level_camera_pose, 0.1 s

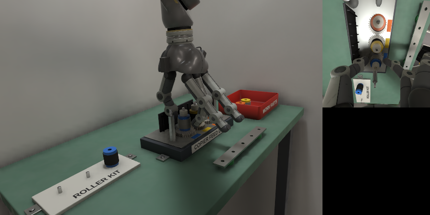R 40 202 559, 0 100 0, 74 0 -67, 41, tips 0 -33 176, 30 124 158, 0 31 178, -30 122 159. Camera 276, -3 30 96, 100 9 0
R510550390500600500574500433041t500500500i500500500m500500500r500500500

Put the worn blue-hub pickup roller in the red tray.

R510550390500600500574500433034t500506500i500501499m500495500r500502498
